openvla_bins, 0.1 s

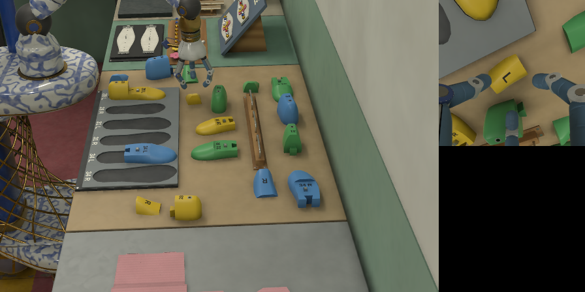R -80 -207 2109, 4 81 58, 80 -38 47, 59, tips 0 -37 147, 33 19 147, -32 19 147. Base. Camera 1078, -2 -83 -56

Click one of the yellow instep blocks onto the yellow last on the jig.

127 131 130 128 127 127 105 128 128 128 128 128 128 128 128 128 128 128 128
